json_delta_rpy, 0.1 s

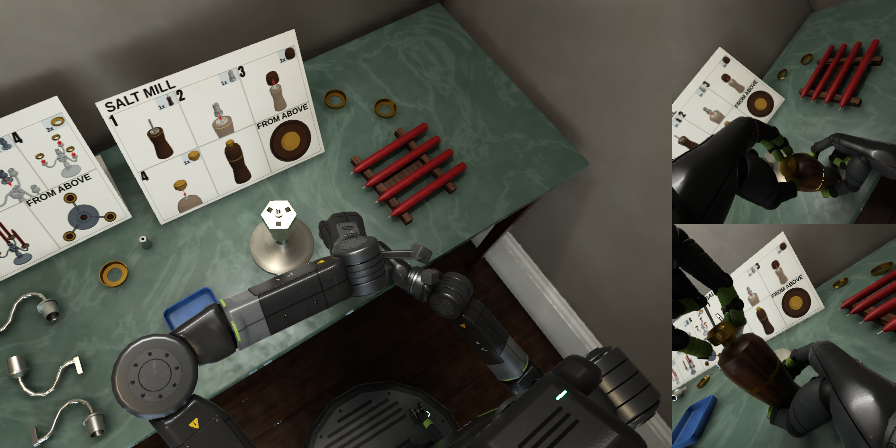R 436 -55 61, 32 88 -34, 94 -34 0, 38, tips 15 20 124, 23 72 125, 6 74 125, -10 43 56, -22 42 51. L 436 -51 177, 0 2 -100, -92 38 1, 30, tips 15 -25 124, 24 -70 126, 6 -70 125, -10 -41 66, -21 -39 59. Base. Camera 170 187 1055, 33 -25 -91, -50 -86 6

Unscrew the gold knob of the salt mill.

{"right": {"position": {"x": 0.1, "y": 0.3, "z": 0.0}, "grip": 0.24}, "left": {"position": {"x": 0.6, "y": -0.8, "z": 0.0}, "rotation": {"roll": 0.1, "pitch": 0.0, "yaw": -9.6}}}
